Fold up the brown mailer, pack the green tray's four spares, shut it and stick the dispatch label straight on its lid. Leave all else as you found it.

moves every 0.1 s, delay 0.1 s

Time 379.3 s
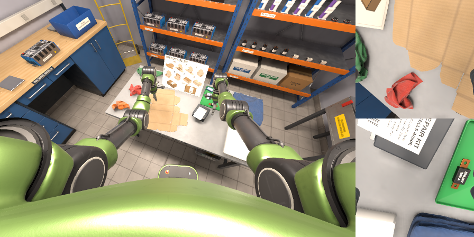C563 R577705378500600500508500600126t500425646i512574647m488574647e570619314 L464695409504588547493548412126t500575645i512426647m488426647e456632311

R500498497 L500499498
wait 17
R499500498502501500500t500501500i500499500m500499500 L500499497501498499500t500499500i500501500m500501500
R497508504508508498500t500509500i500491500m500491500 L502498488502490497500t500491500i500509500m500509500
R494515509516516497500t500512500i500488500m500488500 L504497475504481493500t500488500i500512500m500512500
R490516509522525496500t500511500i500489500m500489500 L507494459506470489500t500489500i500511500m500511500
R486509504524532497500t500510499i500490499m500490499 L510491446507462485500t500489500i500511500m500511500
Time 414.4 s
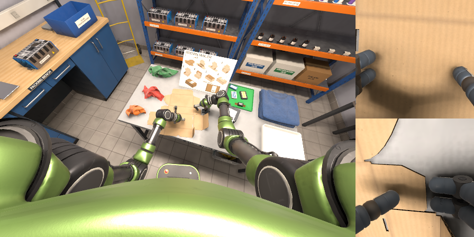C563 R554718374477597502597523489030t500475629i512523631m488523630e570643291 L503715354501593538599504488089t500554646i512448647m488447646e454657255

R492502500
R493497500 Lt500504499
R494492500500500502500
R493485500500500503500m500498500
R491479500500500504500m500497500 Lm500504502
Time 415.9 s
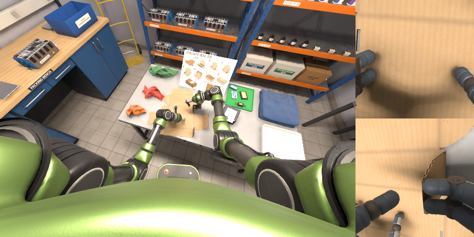C563 R534706377466594504594534490025t500475629i512517629m488517629e565644288 L504715354500592538599505488090t500555645i512448647m488448646e455657256

R481529502500500498500i500504501m500504502
R487529501500500496500m500504501
R493522501 Lt500504500
R497512501m500503501 Lm500503502
R502494500500500501500i500501500 Lt500503500
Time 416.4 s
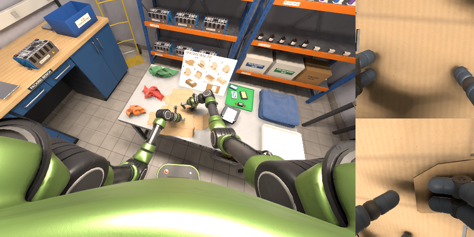C563 R526716377469595503594532490029t500475629i512522631m488522631e562642292 L503715354501593538599504488090t500555646i512448647m488448646e454657256

R507479499501500504500m500503501
R517469499m500503501
R525465498 L499512499
R523466498 L498504500500498500500t500503499m500503501
R515468497m500499499 L497494501500497500500
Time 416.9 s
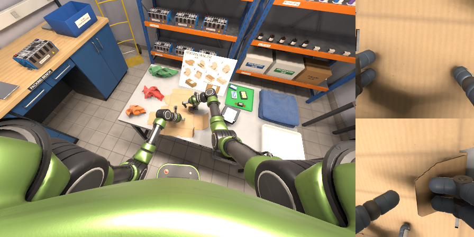C563 R530709377466594504593534490031t500475629i512523630m488525631e563644289 L503715354501593538599504488090t500554646i512448647m488447647e454657255

R506468492 L497480502500497500500
R500468486 L498466501m500501501
R498475484m500499500 L498467499t500498501m500499500
Lt500497500m500498499
L499491498500499500500i500499500m500498499
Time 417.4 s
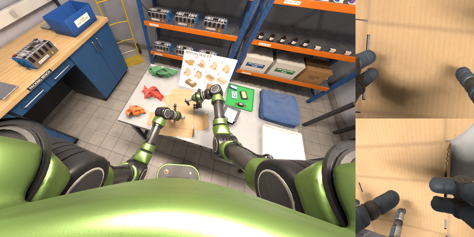C563 R533697373466594504593534490031t500475629i512523630m488524630e564647282 L502708354500593538599504490091t500557645i512448647m488449648e454657253

L500497500
R500500500
hold
hold
hold
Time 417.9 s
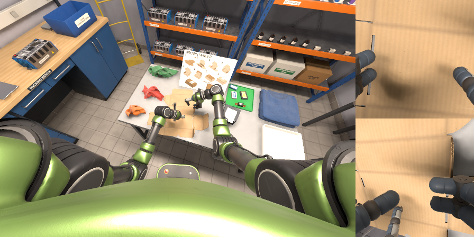C563 R533696372466594504593534490030t500475629i512523630m488523631e564647281 L502706354499593538600504491089t500554645i512447647m488447647e454657254

R500499498
R500498497
hold
hold
hold
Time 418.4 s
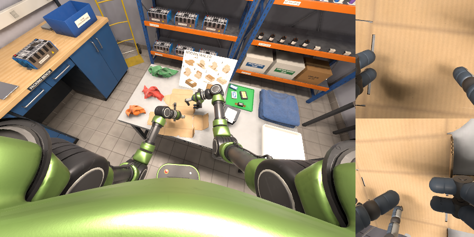C563 R533695371466594504593534490030t500475629i512523630m488523631e564648281 L502706354499593538600504491090t500554645i512447647m488447647e454657254

R504500496
R526501485502500500500
R552504470504500500500 L500501499
R571507455506501500500 L500509499
R576510446506501500500 L501518499
R567511445505500500500 L500524499
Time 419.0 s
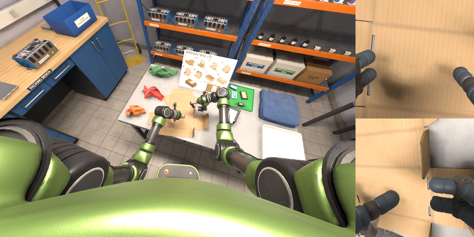C563 R545696365466594507593535491030t500475629i512523630m488523631e567651273 L502706354499593538600504491090t500554645i512447647m488447647e454657253

R554512450504499501500 L500527499
R535511463503499501500 L499526500
R519511477502498501500 L499524500
R505518488499499502500 L499517500
R496526495496499504500
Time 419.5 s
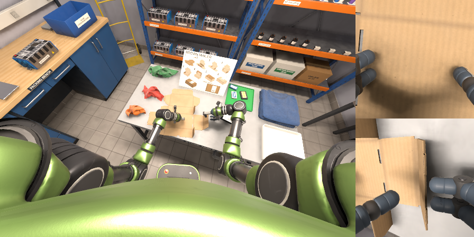C563 R564701348465593513593537493030t500475629i512523630m488523631e569655259 L502715355499593538600504491090t500554645i512447647m488447646e454657255

R494524499
R496515501497500502500 Lt500501501
R498507501
hold
Lm500502502
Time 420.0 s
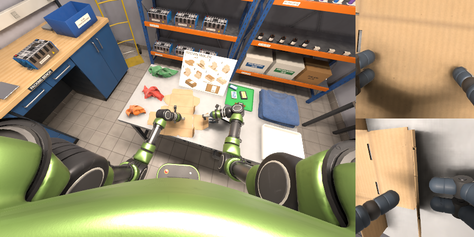C563 R563708348461592509592540493030t500475629i512523630m488523631e570655261 L503715355500592538600504491090t500553645i512447647m488446646e454657256

hold
Lt500502501m500503502
hold
R499500502 Lm500503502
R499500503
Lm500503502
R500501503
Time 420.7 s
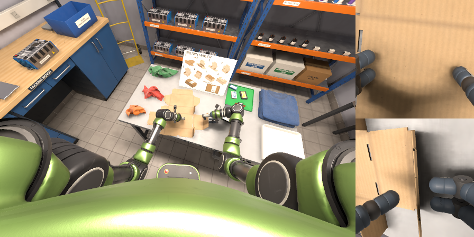C563 R563708348461592509592539493030t500475629i512523630m488523631e570655262 L503715356500592538600504491090t500554646i512447647m488446646e454657256

Lt500502500
hold
hold
R493511501496500495500t500501500i500498500m500498500 Lt500503500m500503502
R487521502493500491500t500505500i500495500m500495500 Lm500504502
R484527502493500486500m500495500
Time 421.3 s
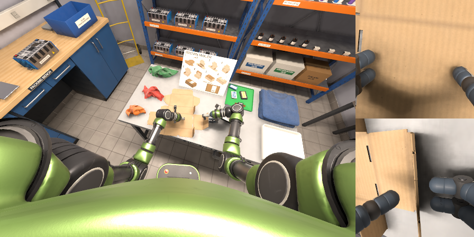C563 R563708348462592509592539492030t500476629i512523630m488523631e570654263 L503715356499592538600504491090t500554646i512447647m488446647e454657256

R485526503495500485500t500505500i500495500m500495500
R489521502497500486500t500505500i500495500m500495500 Lm500504501
R493516501499500488500t500505500i500495500m500495500
R496510501500500492500t500505500i500495500m500495500
R498506501t500505500i500495500m500495500
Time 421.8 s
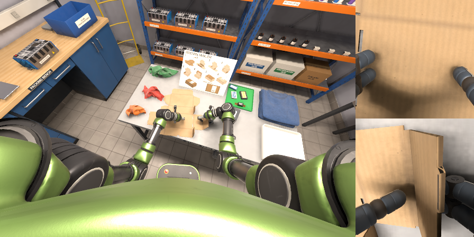C563 R558718349479598502597522490015t500483629i512515630m488516631e567654264 L503715355499592538600504492090t500554646i512447647m488447647e454657256

Rt500505500i500495500m500495500
Rt500505500i500501500m500495500
Rt500505500i500501500m500500499
R499501500t500505500i500502500m500501500
Rt500502500i500499500m500499500
